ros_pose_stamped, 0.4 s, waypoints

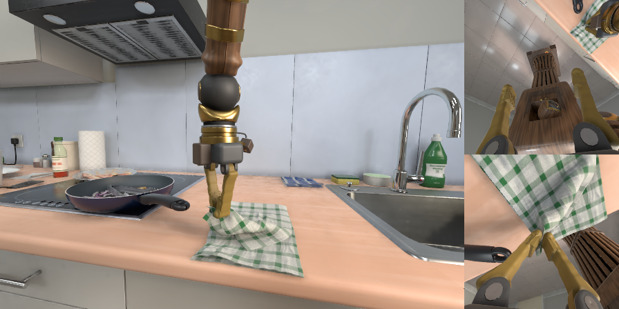R 419 -265 968, -1 -1 -100, -99 13 1, 2. L 361 -48 1242, 0 1 -100, 0 -100 -1, 100. Camera 157 -61 1098, 74 -66 -9, -67 -75 1
right_pose: {position: {x: 0.4192, y: -0.2653, z: 0.9682}, orientation: {x: 0.660, y: -0.752, z: 0.000, w: 0.005}}
right_gripper: {position: 0.0020}
left_pose: {position: {x: 0.3607, y: -0.0478, z: 1.2423}, orientation: {x: -1.000, y: 0.000, z: 0.000, w: 0.003}}
left_gripper: {position: 0.1000}

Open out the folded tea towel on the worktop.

right_pose: {position: {x: 0.4308, y: -0.2904, z: 1.0063}, orientation: {x: 0.659, y: -0.752, z: -0.001, w: 0.004}}
right_gripper: {position: 0.0000}
left_pose: {position: {x: 0.3607, y: -0.0479, z: 1.2423}, orientation: {x: -1.000, y: 0.000, z: -0.001, w: 0.003}}
